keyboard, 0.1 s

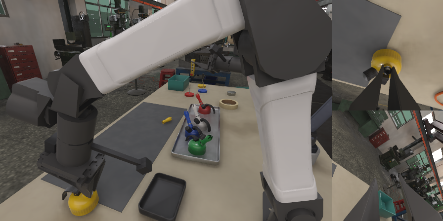R 122 100 740, -77 0 63, 23 -93 27, 36. L -158 311 254, -32 94 11, -19 5 -98, 13. Camera 363, 0 43 90, 100 -1 0

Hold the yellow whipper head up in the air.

L> d1 r7 e4 x10
